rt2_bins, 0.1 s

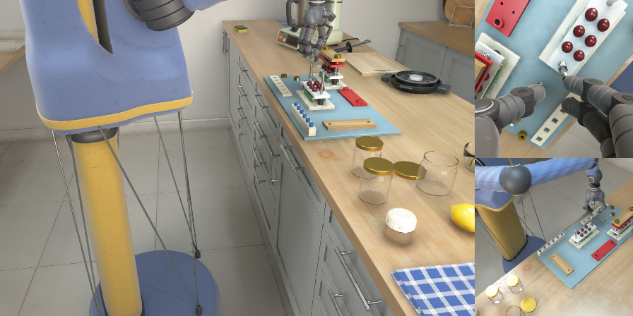R 744 62 1106, 1 1 -100, -96 -27 -1, 21, tips 0 -22 177, 15 21 178, -15 21 178. Base. Camera -206 -1273 1518, 37 79 -48, 91 -42 0

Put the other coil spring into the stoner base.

0 132 141 114 128 128 128 220 128 128 128 128 128 128 128 128 128 128 128 128
